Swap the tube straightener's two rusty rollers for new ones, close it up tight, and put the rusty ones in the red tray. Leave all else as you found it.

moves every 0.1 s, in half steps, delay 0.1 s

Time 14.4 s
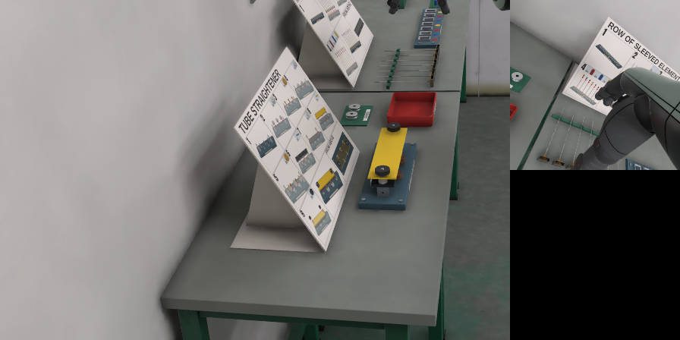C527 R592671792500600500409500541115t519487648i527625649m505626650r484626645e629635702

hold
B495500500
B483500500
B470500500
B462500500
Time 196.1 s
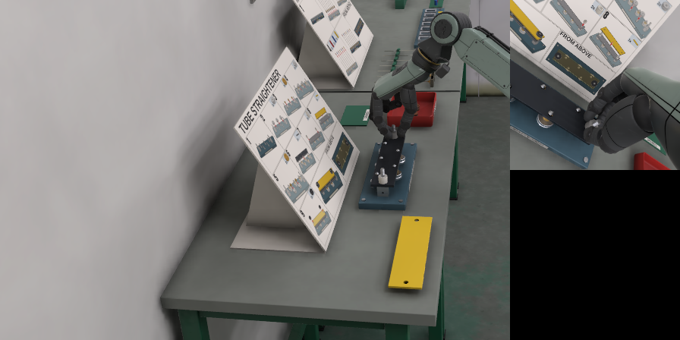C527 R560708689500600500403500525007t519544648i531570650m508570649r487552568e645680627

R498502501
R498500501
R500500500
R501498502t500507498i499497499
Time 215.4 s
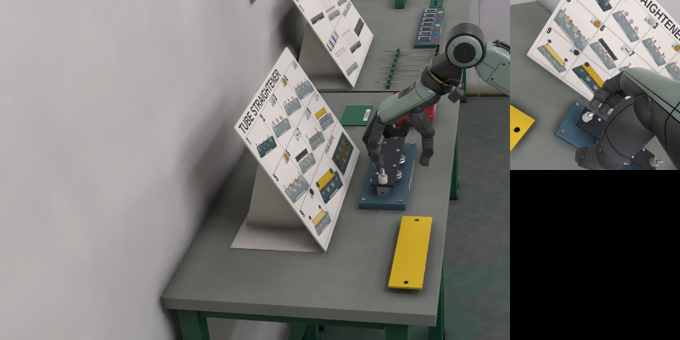C527 R555699630500600501403500525069t519512648i531600650m508600649r487548580e661681615

R490524402
R490528402
R490528404
R491528406497498499500
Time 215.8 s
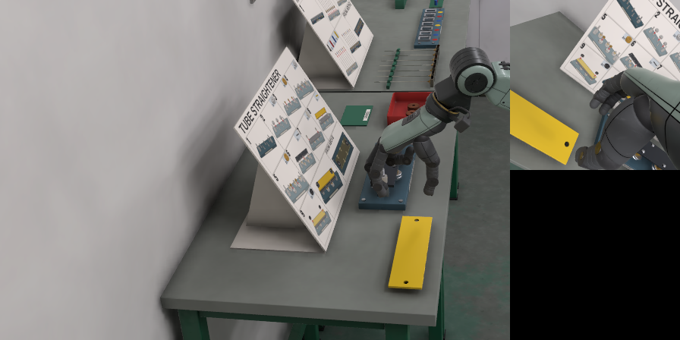C527 R553704608500600501403500525069t519512648i531600650m508600649r487548580e661681617

R491526411
R490524418
R493518436
R497512457
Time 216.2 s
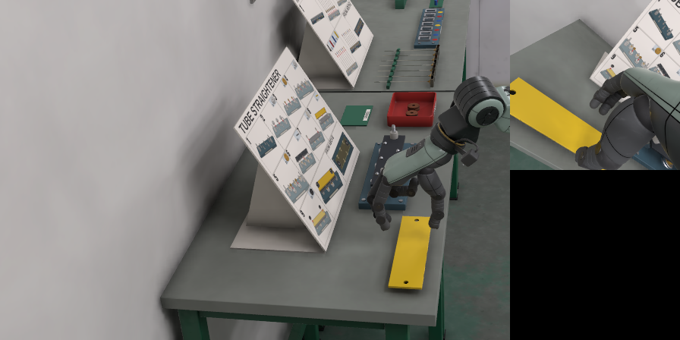C527 R552710589500600501403500525069t519512648i531600650m508600649r487548580e656681617

R499504480
hold
hold
hold
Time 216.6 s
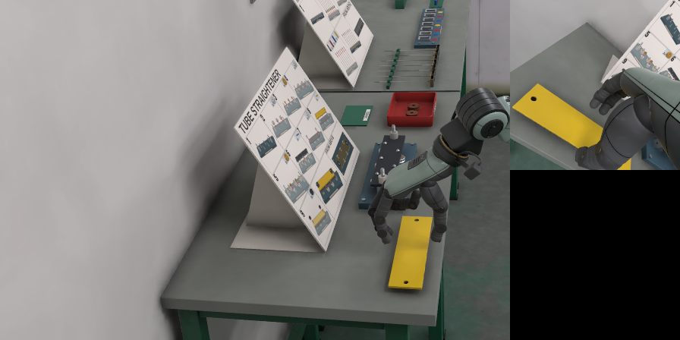C527 R552711585500600500403500525069t519512648i531600650m508600649r487548580e656681617

hold
hold
hold
R498516501
R497532499
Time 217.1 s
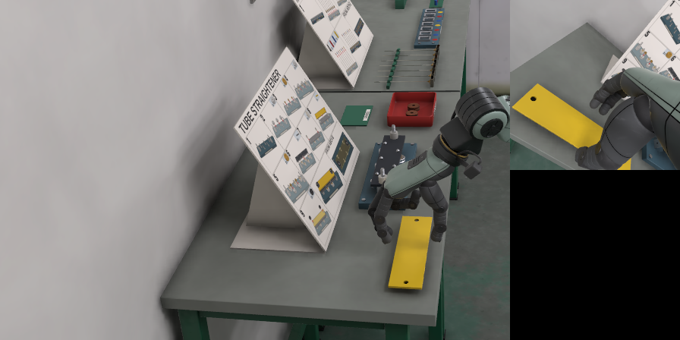C527 R551711585500600500403500525069t519512648i531600650m508600649r487548580e656681617

R499534498500502500500
R500528500t500504500i500498500m500499500
R500516500t500507500i500494500m500495500
R500506500m500492500
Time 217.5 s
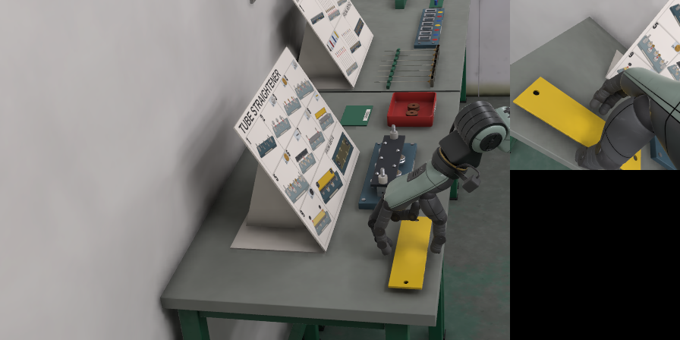C527 R551718585501600500403501525067t520514648i531599650m508599649r487548580e657681617

R500502500t500505500i500495500m500495500
Rt500504500i500495500m500495500
Rt500499500i500495500m500501500
Rt500505500i499498500m500497500r500500499
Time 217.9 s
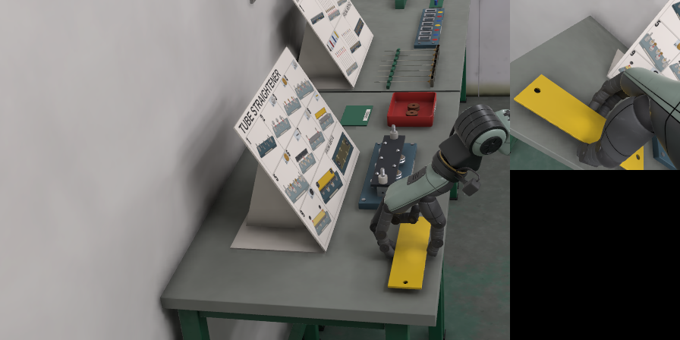C527 R551718585500600500403500525056t520518648i531593650m508593650r487548580e657681617

Rt501514499i499496500m500494499r500500497
Rt501521497i499493499m500491498r500500496
Rt501519497
Rt501519497i499489499m500490498r500500497
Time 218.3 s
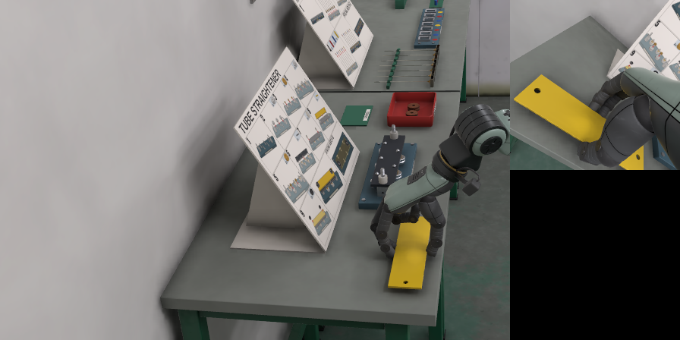C527 R551718585500600500403500525053t520520648i531592650m508592650r487548576e657681617

R500496500m500489498r500500497
R500482500r500500497
R499466503r500501497
R502462517r500501497
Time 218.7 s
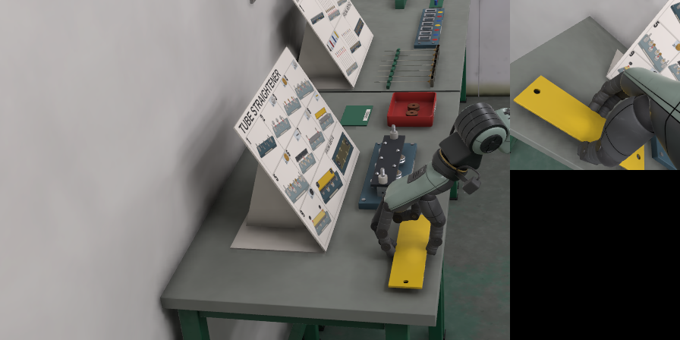C527 R551716585500600500403500525053t519520648i531592650m508592650r487548573e656681617

R501466533
R502472548t501520497r500501497
R502476564
R503476579
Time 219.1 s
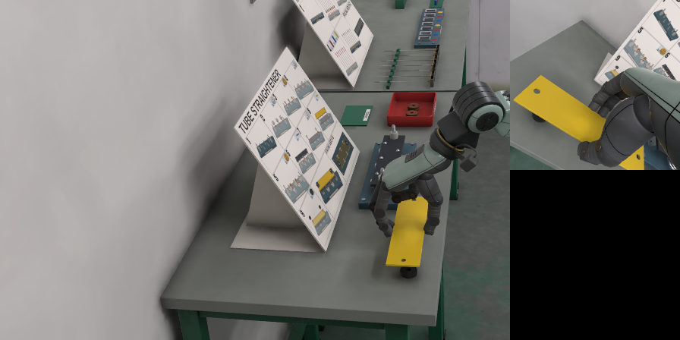C527 R551708594500600500403500525053t519520649i531592650m508592650r487550569e658681617

R503474588r500502499
R503472592
R502470593
R502472593
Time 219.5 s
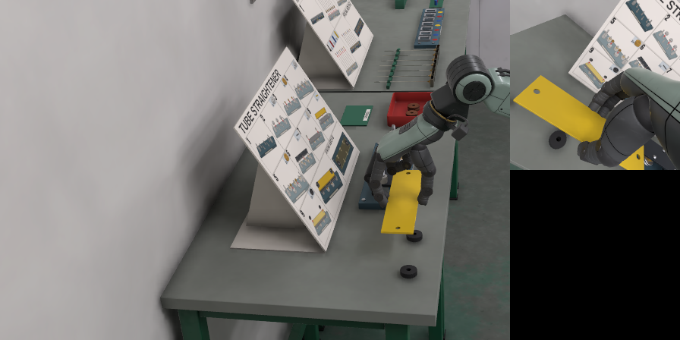C527 R552703613500600499403501525053t519520649i531591650m508592650r487552568e659681616

R502474595503500501500
R504484594
R503492592
R504498594
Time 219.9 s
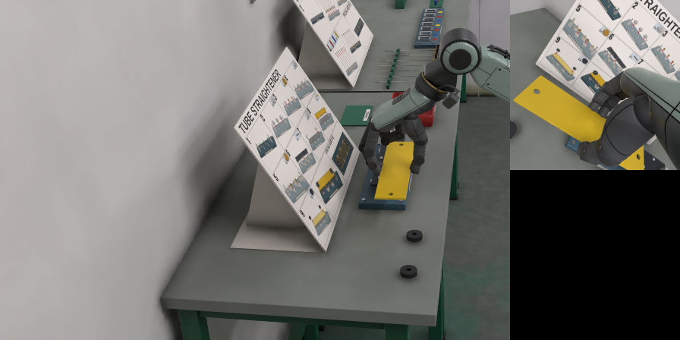C527 R552698634500600499403500525053t519520649i531591650m508592650r487552568e656681616

R503502597
R503508592
R502508586
R502508568
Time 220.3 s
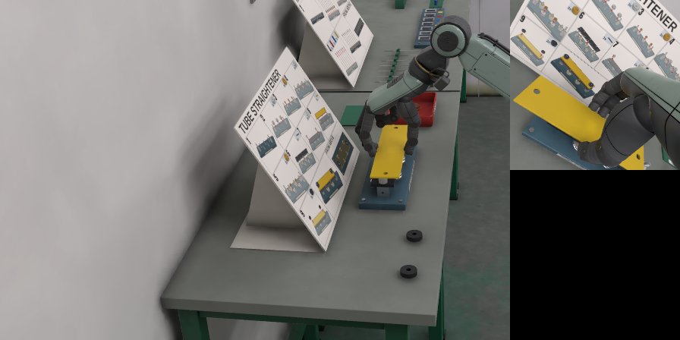C527 R552699655500600499403500525053t519520649i531591650m508592650r487552568e650681619

R502504548
R503502523
hold
hold
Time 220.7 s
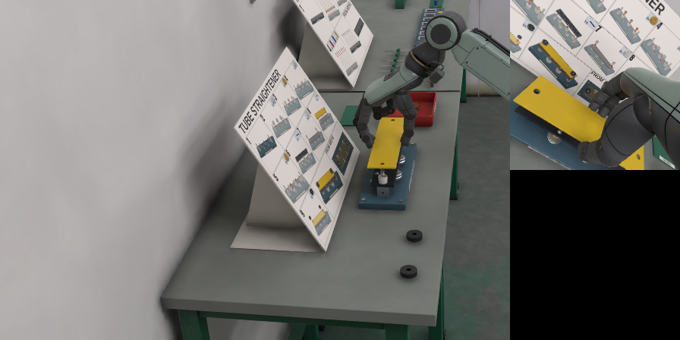C527 R552700664500600500403500525053t519520649i531591650m508592650r487552568e648681620

hold
hold
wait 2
R500500500
R500504500497500499500
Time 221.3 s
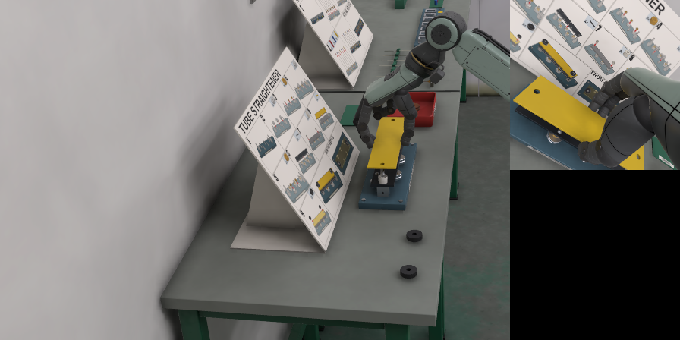C527 R552700664500600500403500525053t519520649i531591650m508592650r487552568e648681620

R500506500
R498508501
R499510498
R501512497
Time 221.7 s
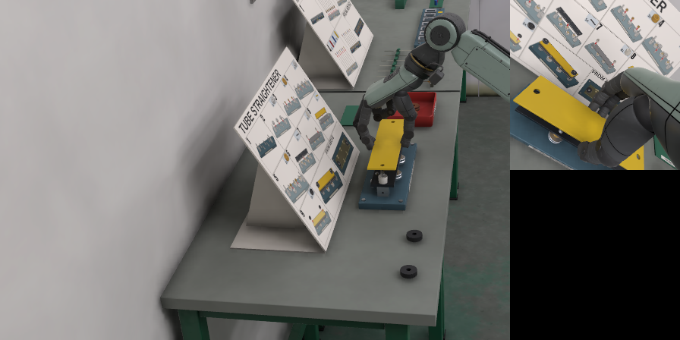C527 R552701664501600499403501525053t519520649i531591650m508592650r487552568e648681620

R500508500
hold
hold
hold
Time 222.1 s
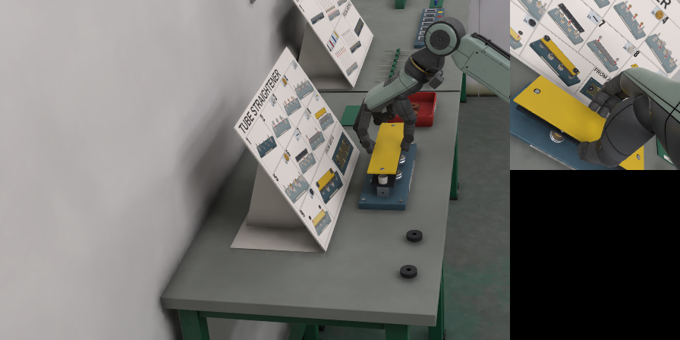C527 R552703664500600499403501525053t519520649i530591650m508592650r487552568e649681620

R502500499
hold
R500504500
R500508500
R500512500
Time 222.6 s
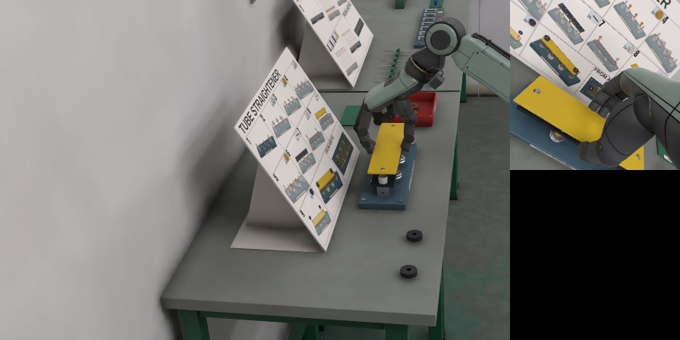C527 R552704664500600499403501525053t519520649i530591650m508592650r487552568e649681620

R500512500
R502510499
hold
hold
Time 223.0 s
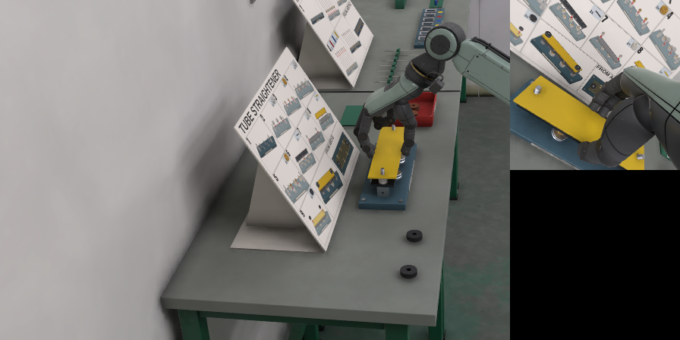C527 R552706664501600499403501525053t519520649i530591650m508592650r487552568e650681619

hold
Rt502513498i500494499m499494498
Rt500503500i500499500m500498500
Rt500499500i500501500m500501500
hold
Rt500499500i500501500m500501500
Ri500501500m500501500
Rt500497500i500504500m500504500
Rt500493500i500507500m500507500r500498504
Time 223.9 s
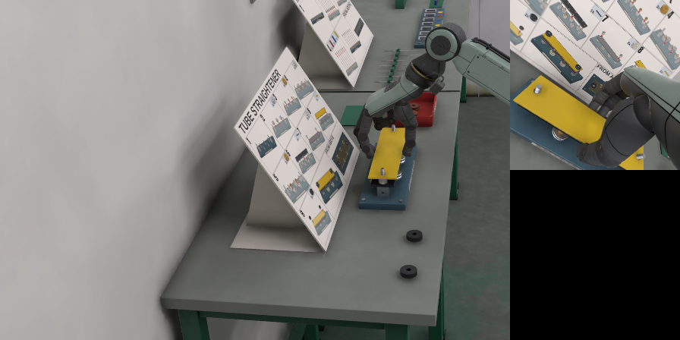C527 R552706664500600499403501525058t519517649i531594650m508595650r487552568e650681619

Rt500494500r500499506
Rt500497500r500499506
Rr500499506
Rr500498505
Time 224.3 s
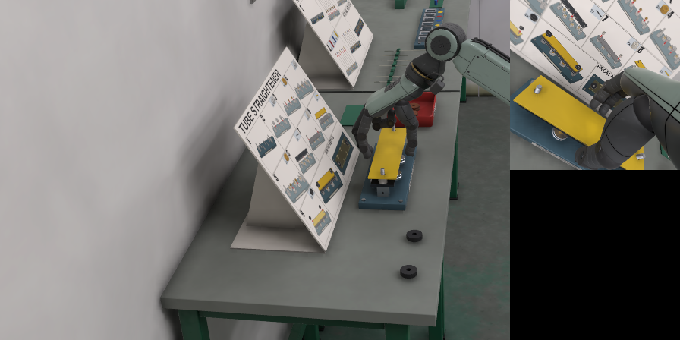C527 R552706664500600499403501525070t519512649i531600650m508600650r487550574e650681619

R500498500r500498505
R500490500
R498480501
R498476501
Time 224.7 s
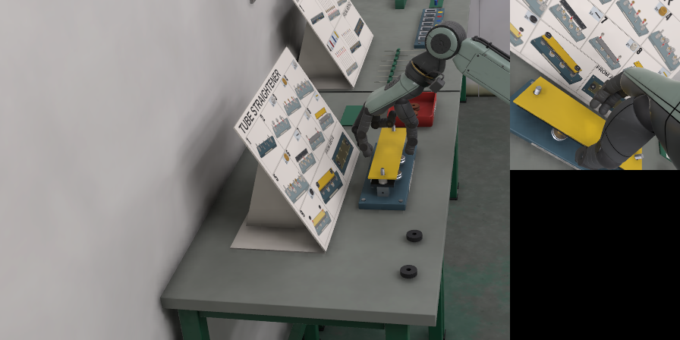C527 R552704664500600499403501525070t519512649i531600650m508600650r487548580e649681620

R500478500
hold
R500496500
hold
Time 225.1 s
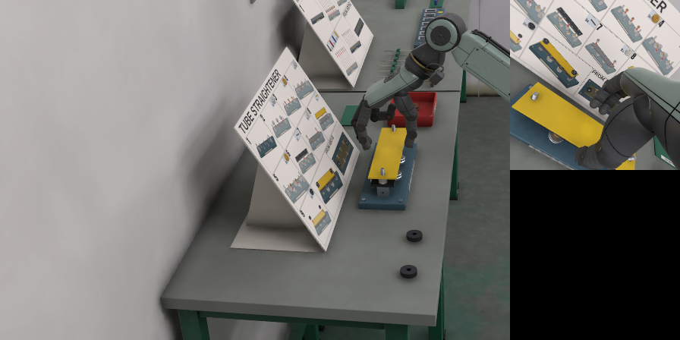C527 R552701664500600499403501525070t519512649i531600650m508600650r487548580e648681620

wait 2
Rt500496501i498505501m499491497
Rt500488501i495514501m498469482
Rt500481500i493520499m499457461
Rt500480498i492518497m500466451
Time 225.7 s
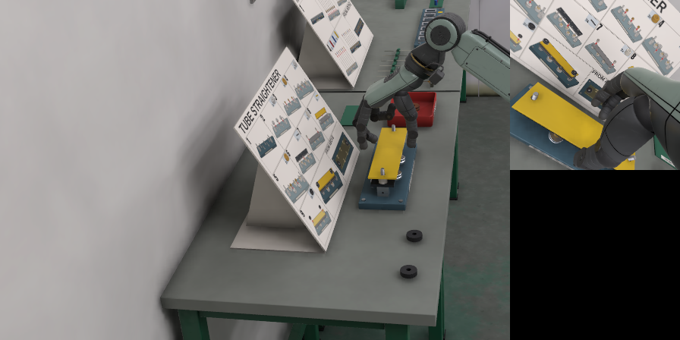C527 R552701664500600499403501525072t519504650i528611652m507579639r487548580e648681620

Ri493511497m502483460
hold
Rm501498491
hold
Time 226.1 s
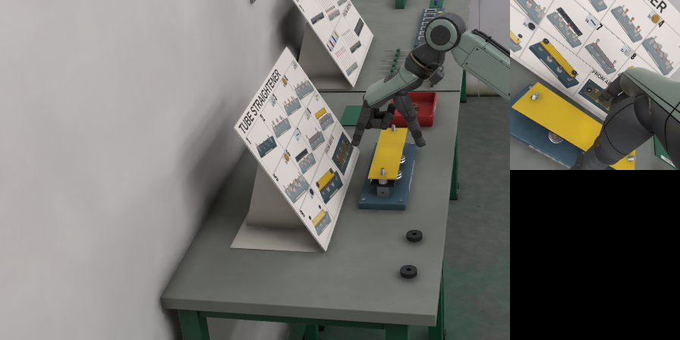C527 R552701664500600499403501525083t519488648i519626648m508553592r487548580e648681620

R499500494t500502501i500497501m500500498
R499498476t500505501i500494502
R497494453t500508501i500491502
R496492433t500511501i500490501
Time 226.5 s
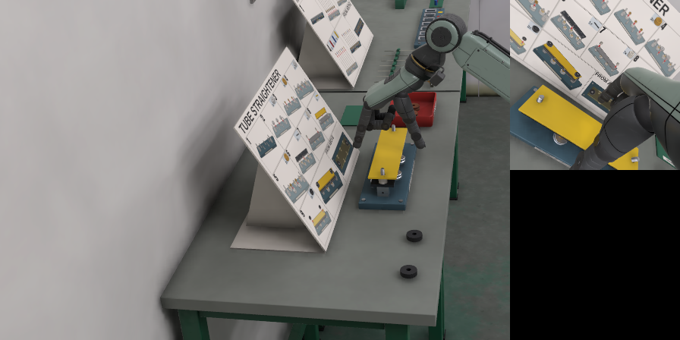C527 R552700658500600499403501525076t519491648i519619650m508553589r487548580e650681619

R495492422t500509500i500490500
R495492418t500507500i500491499
R495494418t500504499i500490500
R493496419t500503498i500490500
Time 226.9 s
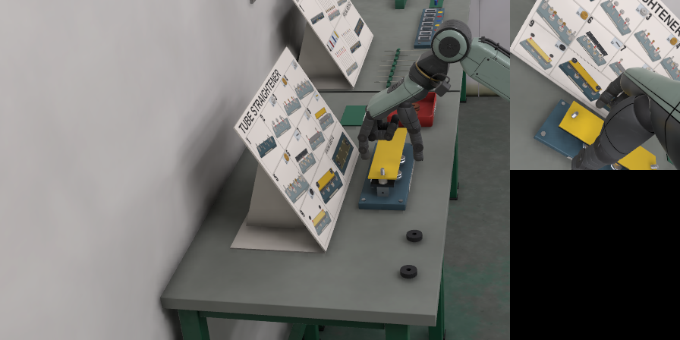C527 R551699640501600500403501525058t519502649i519606650m508553589r487548580e654681616

R493500419t500506499i500489500
R493508419t500509500i500489500
R493514419t500510500i500489500
R496516419t500511500i500495500
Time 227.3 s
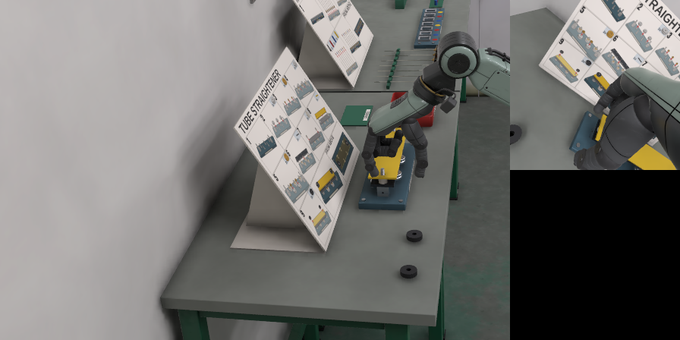C527 R550700622501600500403501525043t519511649i519592650m508553589r487548580e657681616

R496516419t500511500i500495500
R494518420t500511500i500496500
R494518420t500501500i500495500
R494518420t500499500i500499500
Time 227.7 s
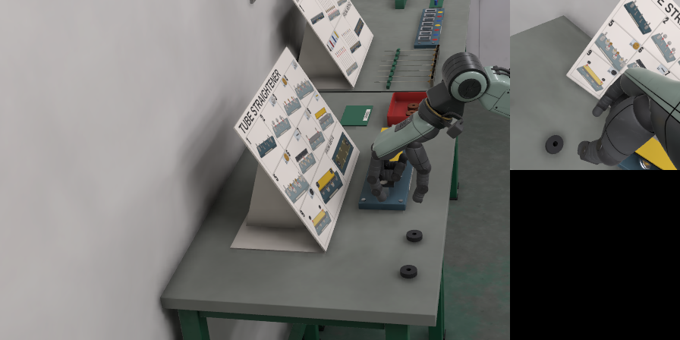C527 R550704604501600500403501525028t519523649i520587650m508553589r487548580e657681617

R494518420t500501500i500499500
R494516420t500505500
R494516420500500500500t500502500i500498500
R494518420t500502500i500501500
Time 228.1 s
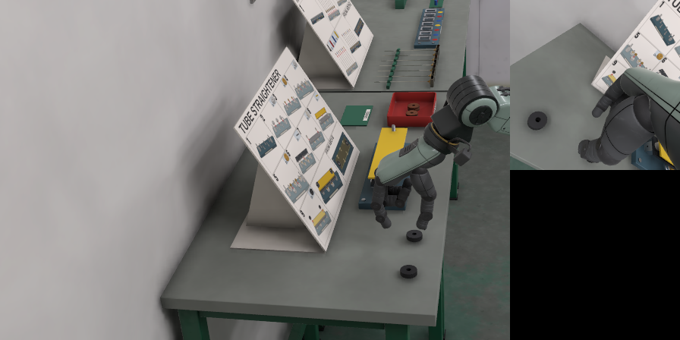C527 R549708586500600500403500526027t519524649i520586650m508553589r487548580e652681615

R495516427t500502500i500501500
R496512442498498501500t500502500i500501500
R496508460
R499504480
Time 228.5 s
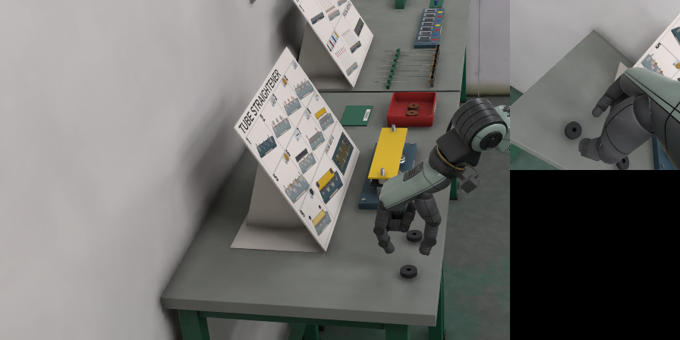C527 R548711574500600500403500525026t519525649i520587650m508553589r487548580e648681613

hold
hold
hold
hold
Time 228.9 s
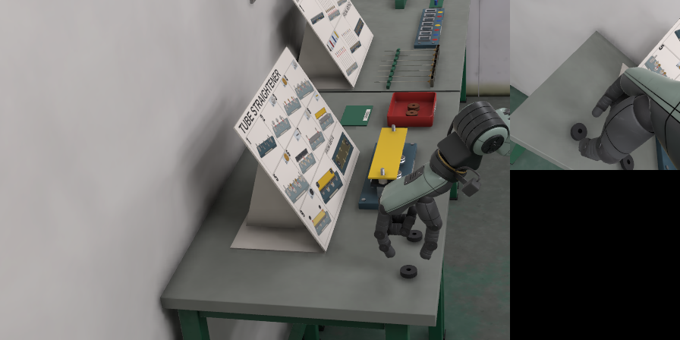C527 R548711572500600500403500525025t519525649i520587650m508553589r487548580e648681612

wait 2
R499518498
R499534494
R499536494
R500530496t500502500i500498500
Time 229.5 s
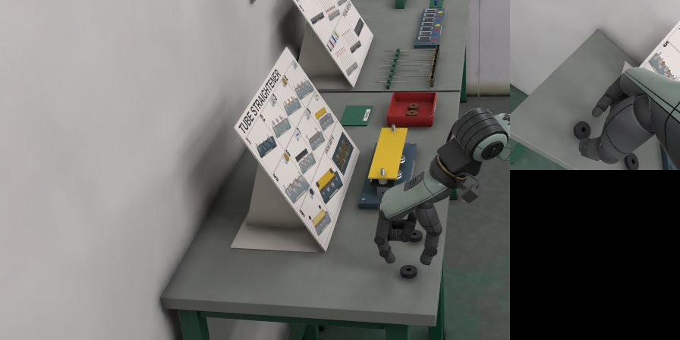C527 R548716571500600500403500525025t519525649i520587650m508553589r487548580e649681612

R499518498t500505500i500494500
R500506500t500509500i501491500
Rt500510500i500494500
R500500500t500504500i501494500
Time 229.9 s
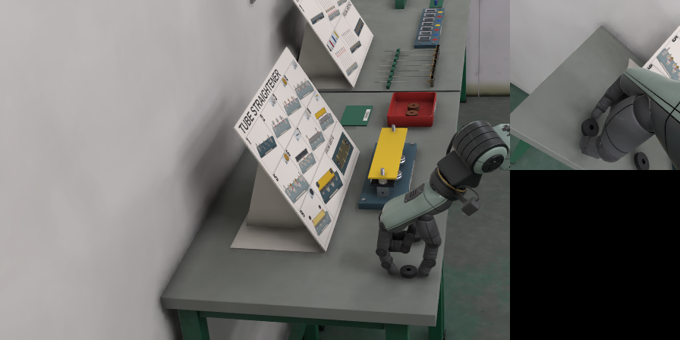C527 R548719571500600500403500525016t520532649i520580650m508553589r487548580e649681613

Rt500504500i500496500
Rt500503499i500494499r500500499
Rt501508497i501491497m500500496r500500497
Rt501512496i502487496r500500496
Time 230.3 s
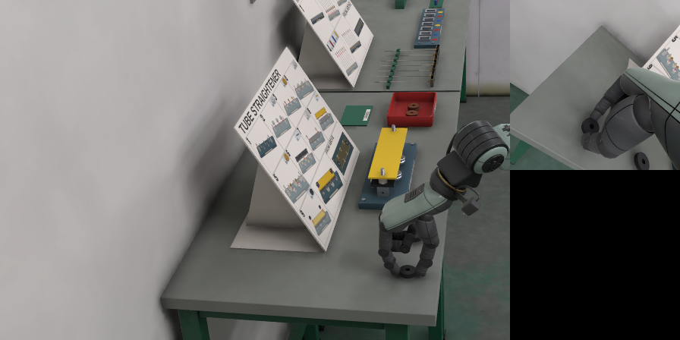C527 R548719571500600500403500525012t519534649i520578651m508553589r487548579e649681613

Rm500500496
Rt501513497m500500496r500500496
R500498500m500500496
R500482500m500500496r500500497
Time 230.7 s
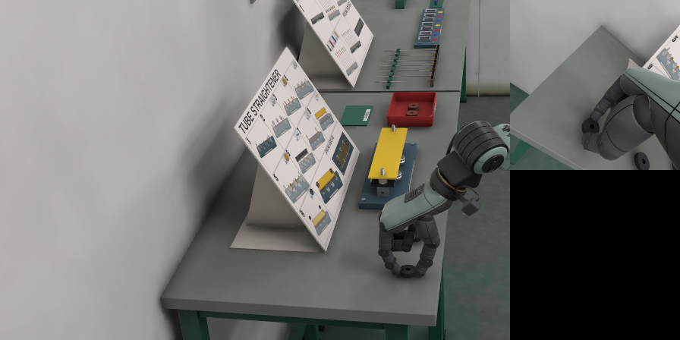C527 R548719571500600500403500525011t519535648i521576650m508553585r487548575e649681613

R501464502t502513497m500500496r500501497
R501460511500496500500
R500466522500492500500m500500497r500501497
R499476534500490500500m500500497r500501497
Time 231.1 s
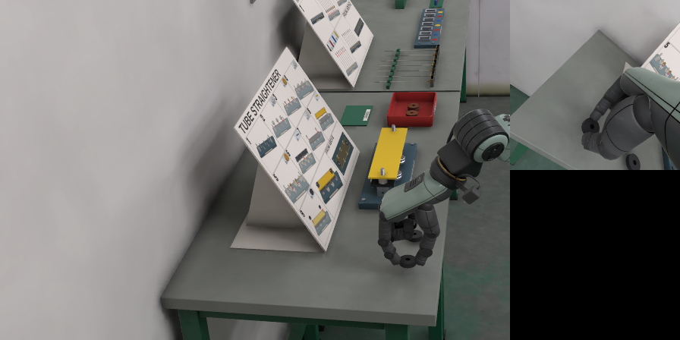C527 R548712573500600500403500523011t519535648i521577650m508553579r487549571e649681613

R500484545500486500500
R500488558502480499500m500501498r500501498
R500484567502478499500
R500482572500478500500r499502499
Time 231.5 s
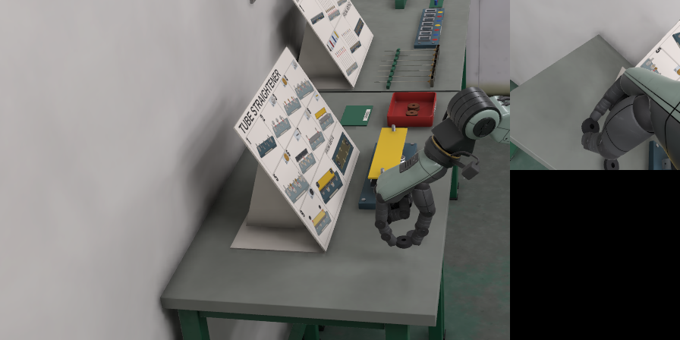C527 R547708584500600500401500510011t519535648i521577650m508554576r487550568e653681616

R500484572500476500500
R500484572500476500500
R501482573501478502500
R499484574503478501500
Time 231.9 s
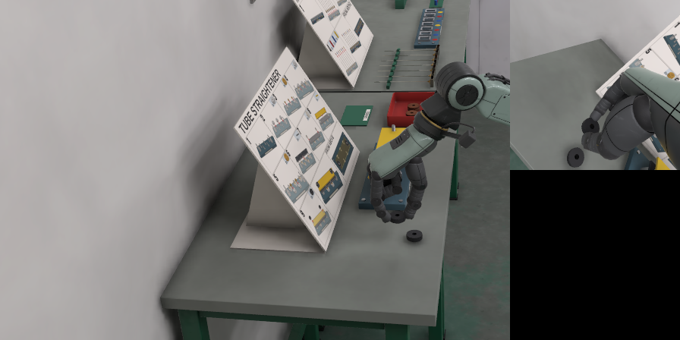C527 R547704600500600499400500492011t519535648i521577650m508554576r486552567e655681616

R498484572502476499500
R500482572502476499500
R500484572502476499500
R498486572500476500500
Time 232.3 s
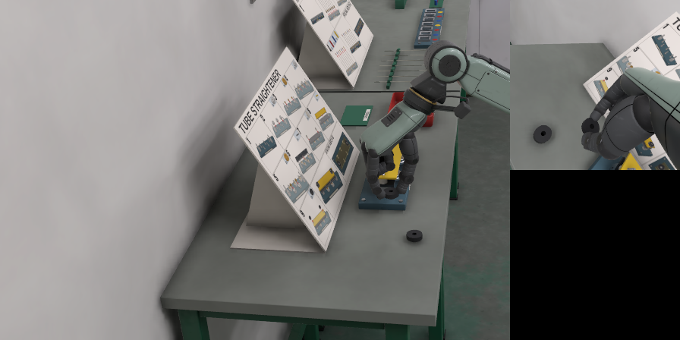C527 R546700616499600500404499473011t519535648i521577650m508554576r486552567e650681617

R499486574500476500500
R500492572501478497500
R499496565501480497500
R499500552502482499500
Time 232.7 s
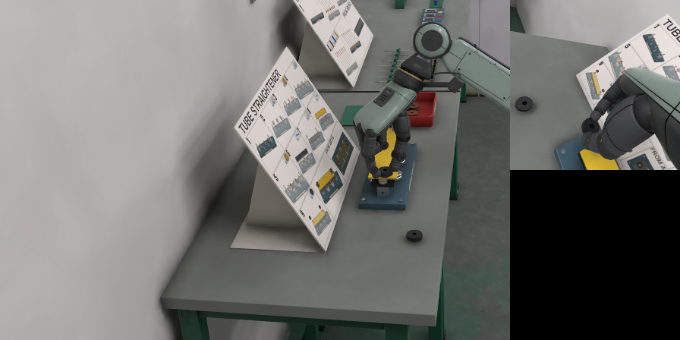C527 R546698632500600500410500456011t519535648i521577650m508554576r486552567e641680622

R500502536502488499500
R500500518
R500498504500498500500
hold
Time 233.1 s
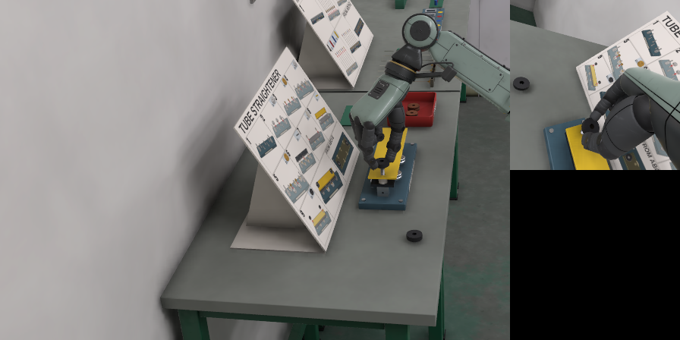C527 R546698639500600500414500450011t519535648i521577650m508554576r486552567e638680624

hold
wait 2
R503500501
R503502501
R500508500
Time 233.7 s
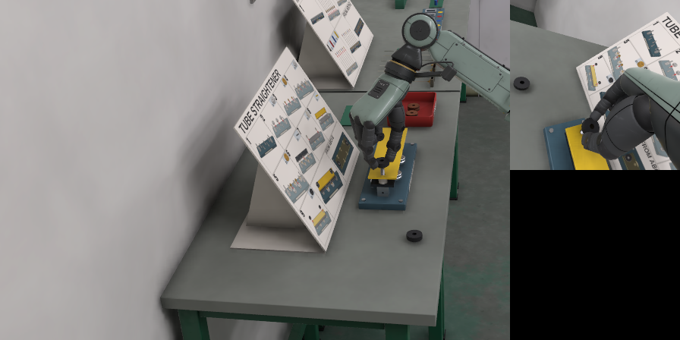C527 R546698639500600500414500449011t519535648i521577650m508554576r486552567e638680624

R500512500
R500512500
R500510500
R500508500
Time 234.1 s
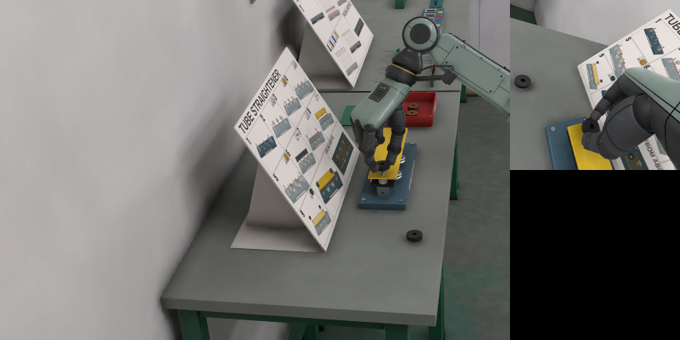C527 R546701639500600500414500449011t519535648i521577650m508554576r486552567e639680624

R500506500t503513497
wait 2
Rt502509498i501492498
Rt500502500i500498500
Rt500499500i500501500
hold
Rt500499500i500501500
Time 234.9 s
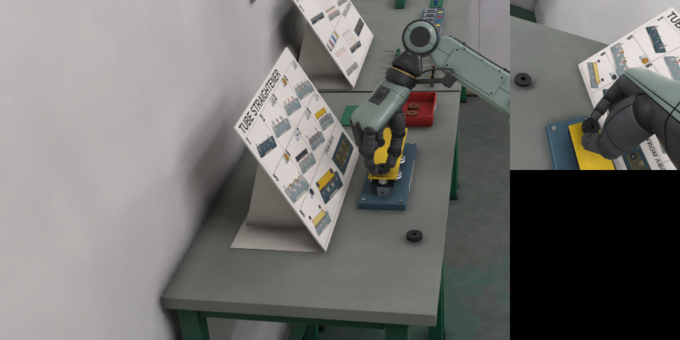C527 R546702639500600500414500449014t519533649i521579650m508554576r486552567e640680624

hold
Rt500497500i499503500
Rt500493500i499507500m500499504r500498504
Ri499507500m500498508r500499506
Rm500498509r501499506
Rm499500508r501499507
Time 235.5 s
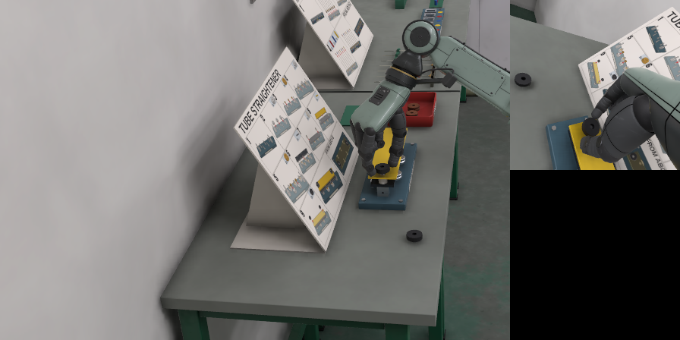C527 R546702639500600500414500449022t519528649i520585650m508553580r486550570e640680624

Rm499501506r500499506
R503498501m500500503r500498505
R512498505m500500502r500499503
R518498513
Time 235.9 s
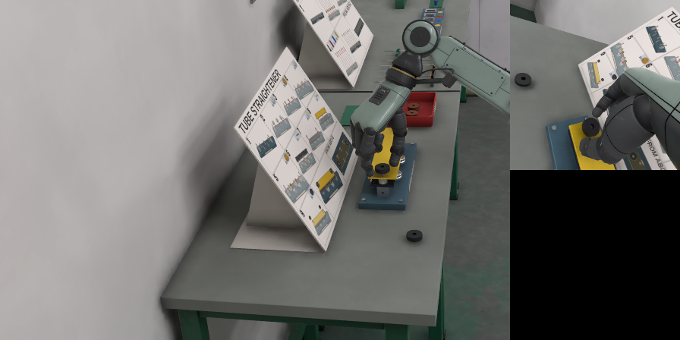C527 R546702639500600500414500449024t519526649i520587650m508552588r486549579e640680623

R514498529
R510500538
R520502537i500495499m500500501
R535500525i501493499
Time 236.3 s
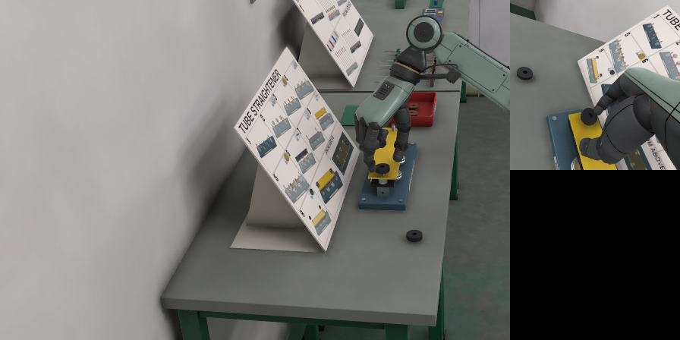C527 R549701644499600500414499449027t519526649i519592651m508552589r487549580e640680625

R543500501i501491499
R540500478i501490499
R526502458i501492499
R505500451
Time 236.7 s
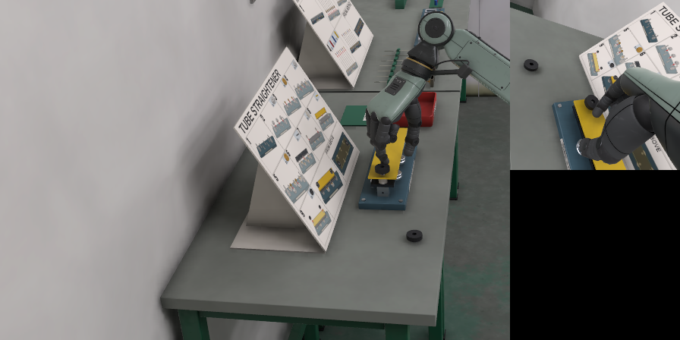C527 R557701645499600500413499450023t519526649i520583650m508552590r487549580e646681621

R481500462i500502500
R465502479i499505501
R459500503i499507501
R460500522i498509501
